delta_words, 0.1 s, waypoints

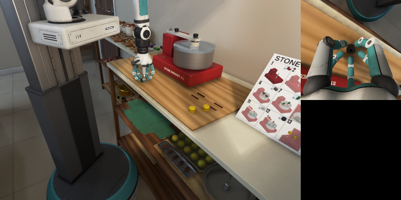R -41 468 1006, 0 100 -1, -13 1 99, 42, tips 0 -29 146, 28 -9 147, 17 23 147, -17 23 147, -28 -9 147. Base. Camera 1347, 0 53 85, 100 0 0

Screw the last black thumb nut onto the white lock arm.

R left 1 down 10 tipaway 1 open 1t500500500i500500500m500500500r500500500l500500499 B500500500
